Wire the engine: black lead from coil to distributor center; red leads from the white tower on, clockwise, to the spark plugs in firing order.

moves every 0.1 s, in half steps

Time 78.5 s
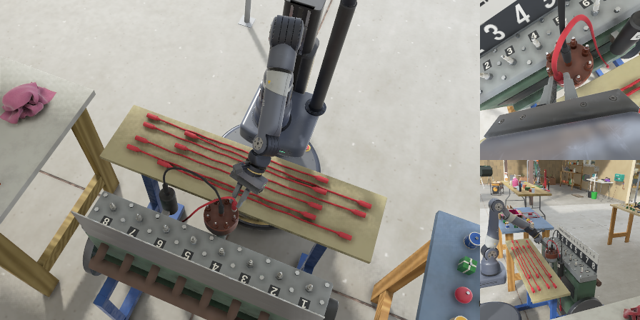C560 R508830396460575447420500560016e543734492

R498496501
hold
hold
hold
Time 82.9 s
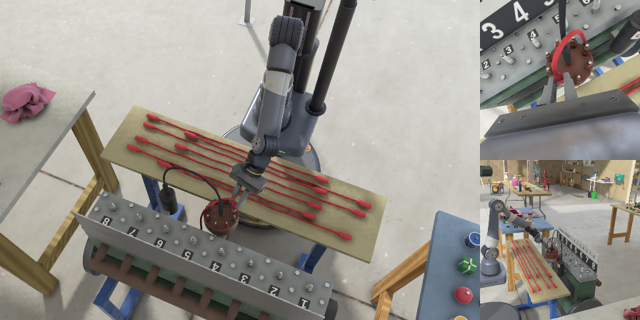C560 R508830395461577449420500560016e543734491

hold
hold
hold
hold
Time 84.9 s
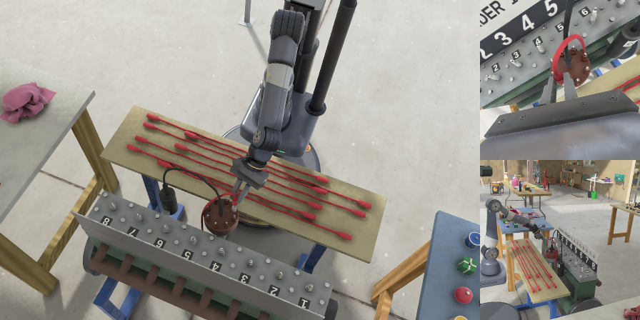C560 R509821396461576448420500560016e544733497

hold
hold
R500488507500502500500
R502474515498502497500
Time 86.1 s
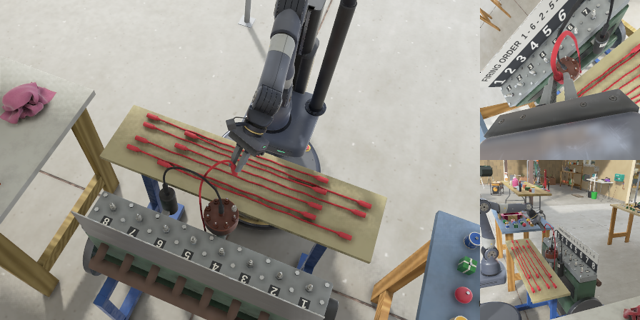C560 R507785406464580452433514573016e548732516

R479402508498514492500
R475402501498514492500
R475404496500512493500
R478404494500510493500
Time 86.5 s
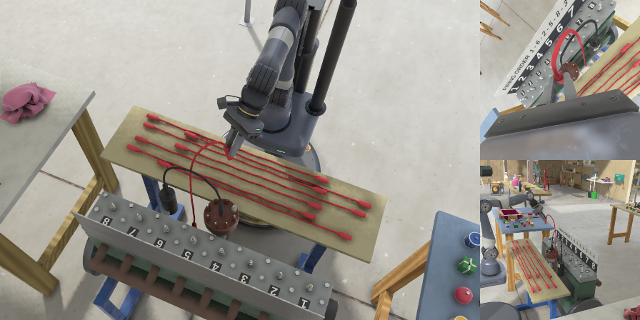C560 R502763407465582455442519579016e547732512

R482402497500508496500
R486400499498508497500
R490408499499506498500
R495422499
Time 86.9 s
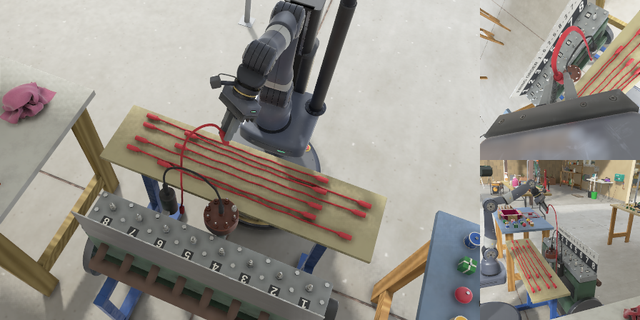C560 R499745407466583457447521582016e544732503

R497444499500502500500
R498464501
R498484501
R498494501
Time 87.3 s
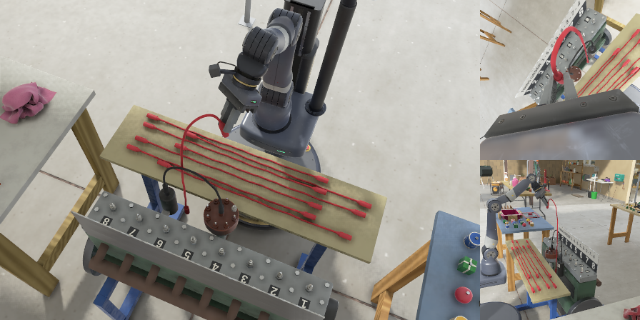C560 R499734407466584457448521583016e542733497

hold
hold
hold
hold
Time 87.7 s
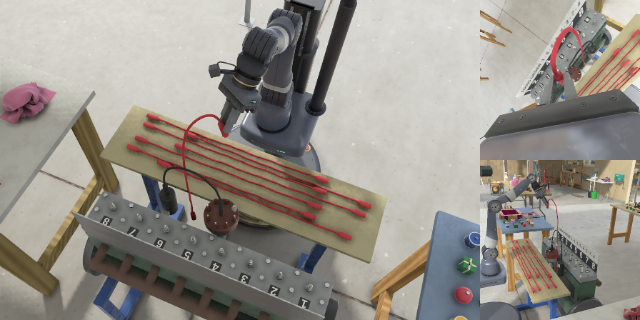C560 R499734406465584457448521583016e542733497

hold
hold
hold
hold
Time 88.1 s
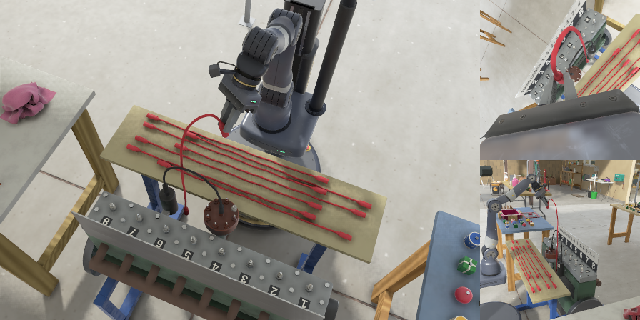C560 R499734406465584457448521583016e542733497

hold
hold
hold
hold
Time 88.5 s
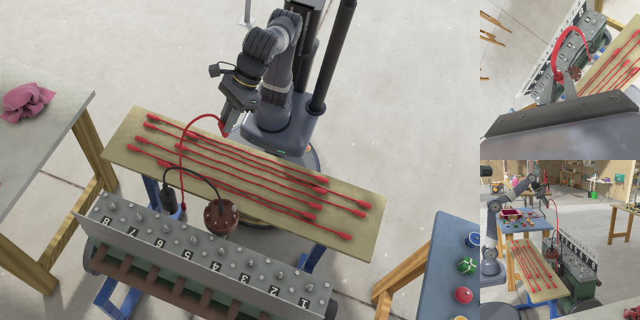C560 R499734406465584457448521583016e542733497

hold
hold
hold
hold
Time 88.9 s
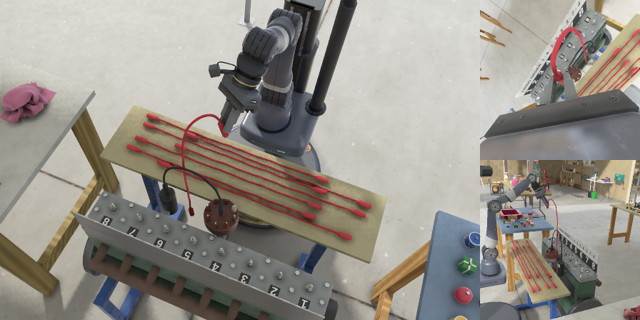C560 R499734406465584457448521583016e542733497

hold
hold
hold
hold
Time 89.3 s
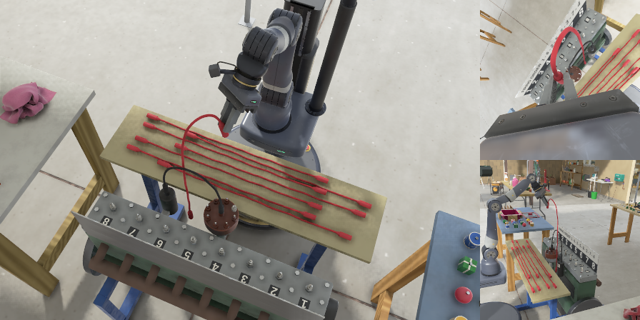C560 R499734406465584457448521583016e542733497

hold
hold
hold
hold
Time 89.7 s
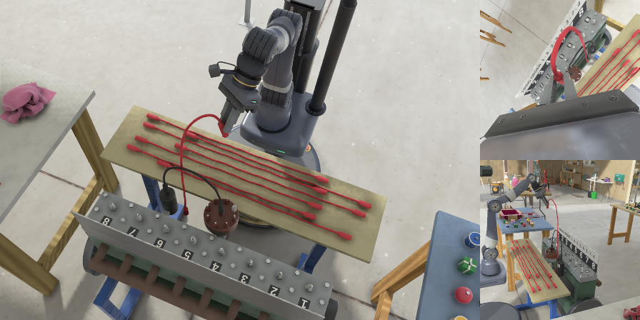C560 R499734406465584457448521583016e542733497

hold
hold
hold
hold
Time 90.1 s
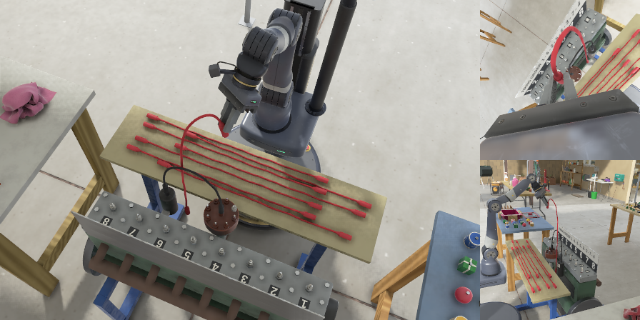C560 R499734406465584457448521583016e542733497

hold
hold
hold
R499486503
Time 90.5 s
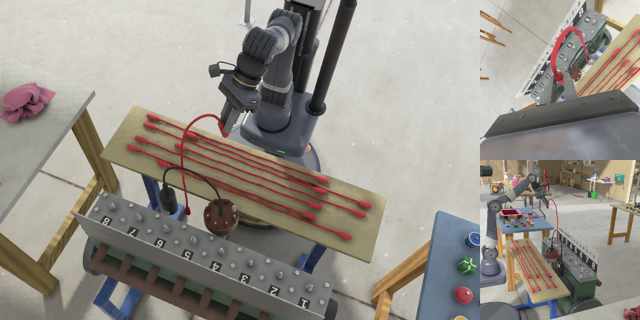C560 R499734406465584457448521583016e542733497

R501472506498500501500
R502460511498500504500
R506450518499500505500
R510450524497500506500
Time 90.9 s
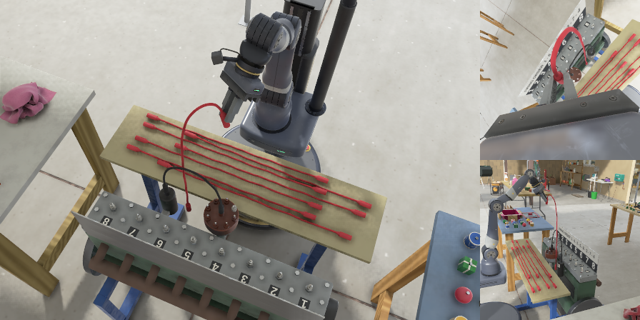C560 R500725409463582456448521583016e541733494

R511454531496498509500
R514458540496496509500
R516464544495496507500
R517468548497496506500
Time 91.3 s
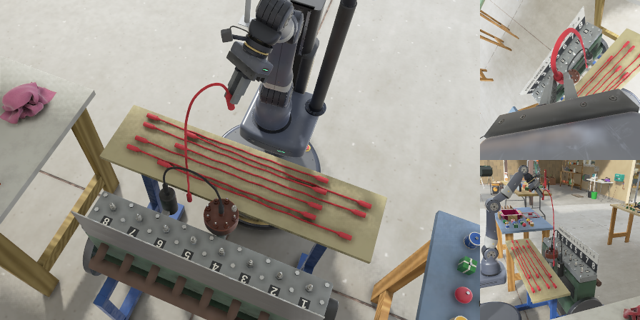C560 R503716418460578452444520581016e543732499

R517472548496498505500
R518478550498498504500
R519484552499496503500
R520488553498496501500
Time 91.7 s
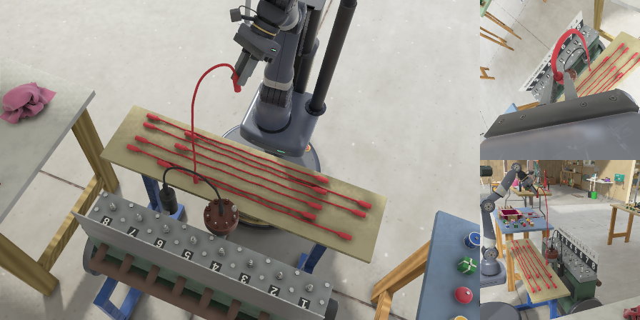C560 R507712428459576450442520579016e546732508

R519492552
R514496540500498500500
R511498526
R505500513
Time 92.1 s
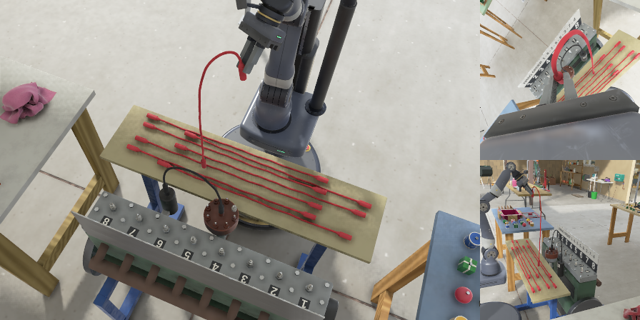C560 R510711436460576449441521578016e549732516

R500500504
hold
hold
hold
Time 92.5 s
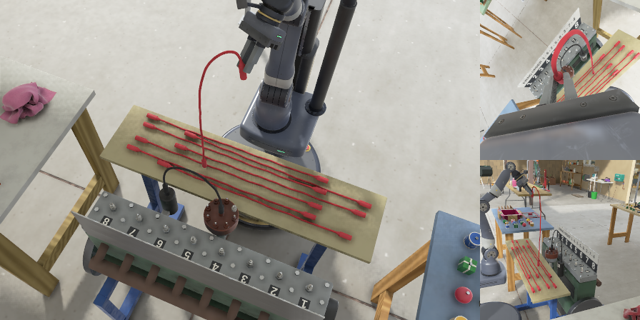C560 R510711436460576449441521578016e549732517

hold
hold
hold
hold
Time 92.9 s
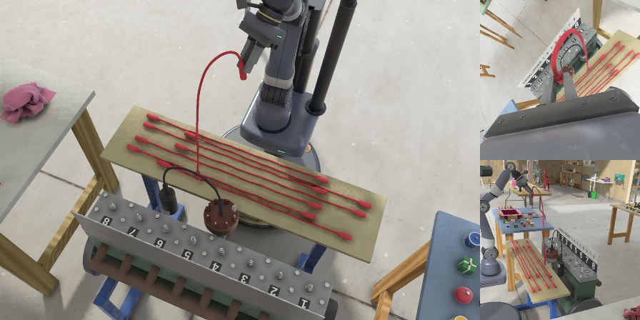C560 R510711436460576449441521578016e549732517

hold
hold
hold
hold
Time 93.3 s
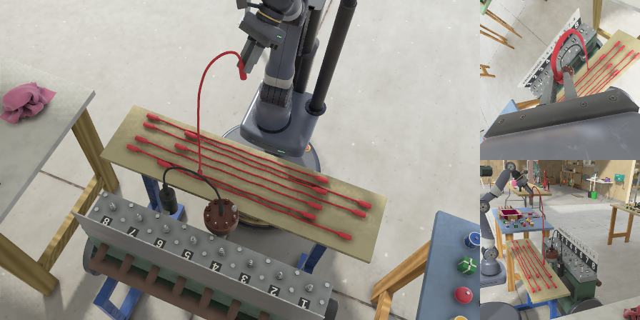C560 R510711436460576449441521578016e549732517

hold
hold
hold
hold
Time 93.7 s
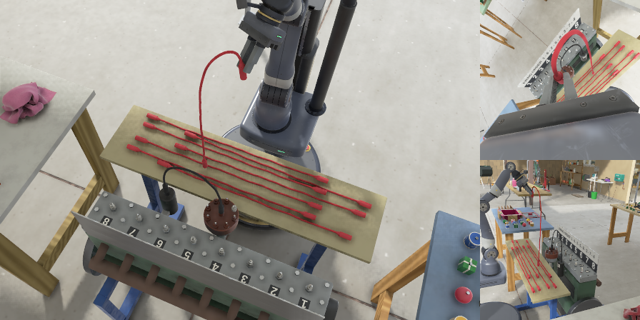C560 R510711436460576449441521578016e549732517

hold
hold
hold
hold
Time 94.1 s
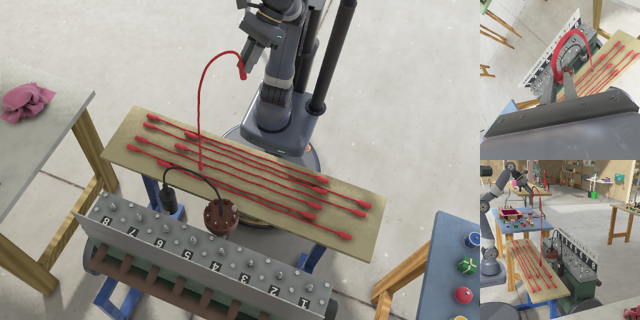C560 R510711436460576449441521578016e549732517

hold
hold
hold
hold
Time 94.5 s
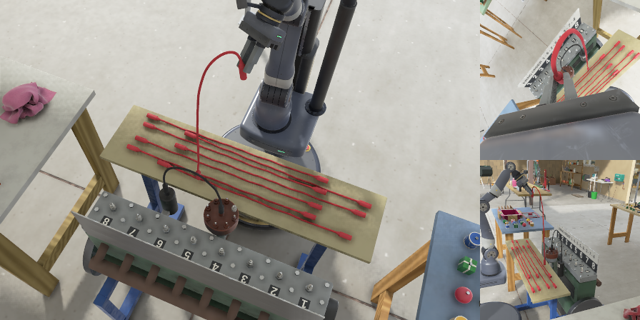C560 R510711436460576449441521578016e549732517

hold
R502512503
R507530505499500498500
R521554509500500496500
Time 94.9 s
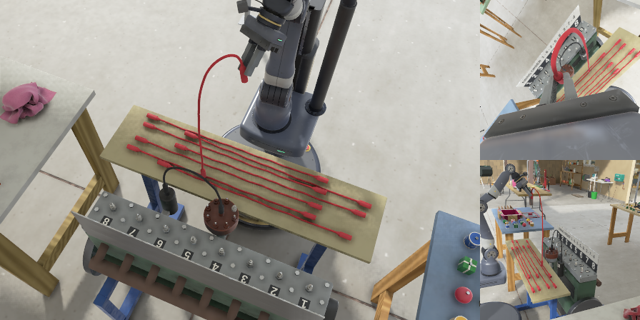C560 R512716437460576449441522578016e550732520

R538572506500498493500
R562570492500498493500
R581556476501498495500
R591546466502498496500
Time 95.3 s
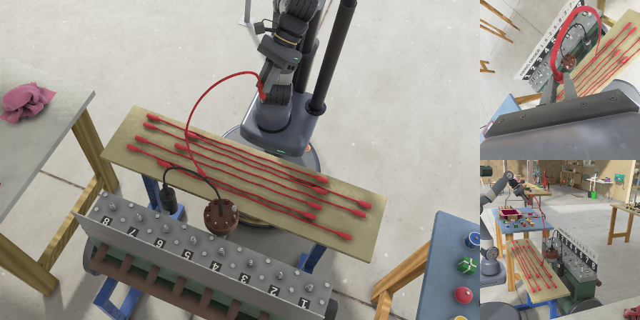C560 R526730434464578449442523578016e548734531

R591540461
R589538458501500497500
R588538453
R585542451502498499500
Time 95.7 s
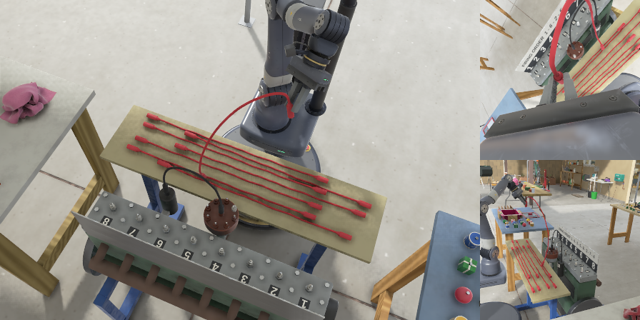C560 R546738424465579450442523578016e542733524

R576548449
R574552445503498501500
R569554448504500502500
R568560446505500504500
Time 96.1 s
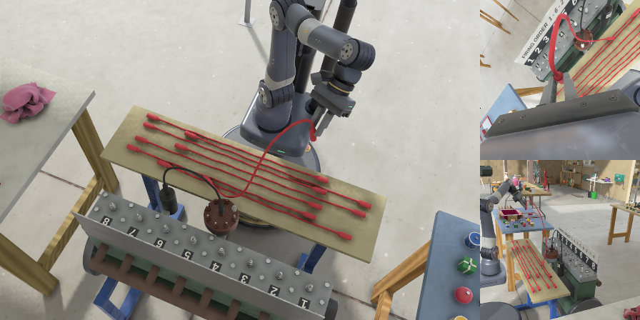C560 R562750413464580452441520578016e546732513

R565562448505498504500
R561566446505498504500
R553568444505498504500
R546570441503500505500
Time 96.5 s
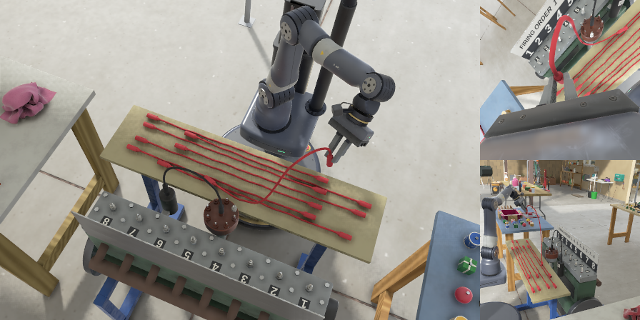C560 R574763402462580455440516578016e553733499

R538570438501500506500
R534572436501500506500
R530574436502498508500
R527576436502498508500
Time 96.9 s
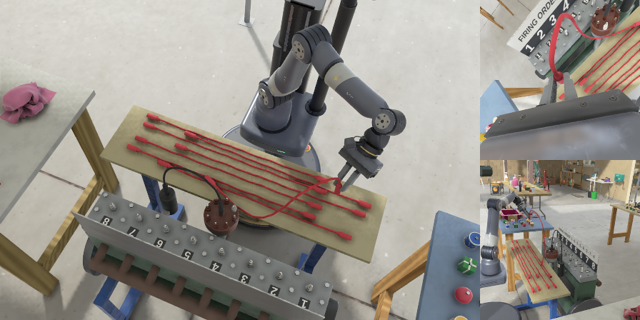C560 R583781386457579457439510579016e562737485

R524576438501500506500
R521578437501500506500
R519578438502500508500
R517580437502500508500
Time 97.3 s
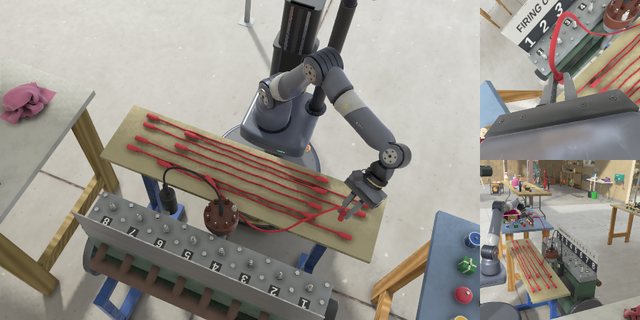C560 R588799372452577458439505579016e571744470

R510580434501500506500
R500576433501498506500
R489572430501498506500
R476564424
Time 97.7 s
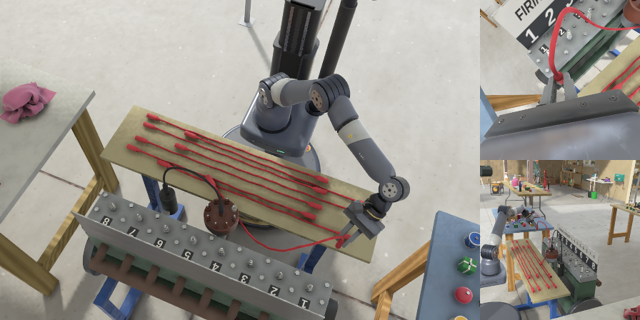C560 R588815356449576459439501579016e577757455

R463554420501500502500
R454542418501500502500
R448528419499500503500
R440518429
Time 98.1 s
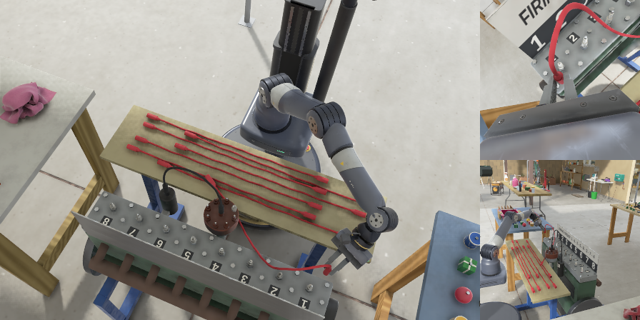C560 R577824338448575460439499579016e576771441

R437510447
R450506469
R468508484
R486504496
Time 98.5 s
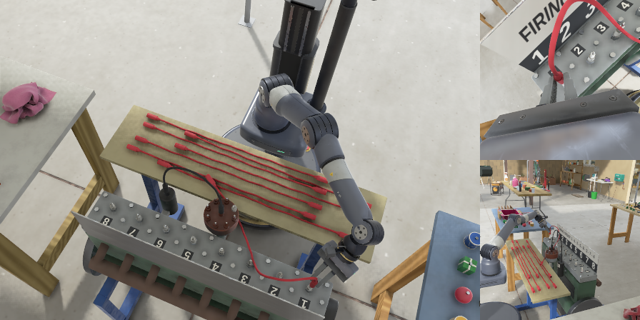C560 R568826332448575460439500579016e572777435

hold
R498496504
hold
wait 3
R500496504
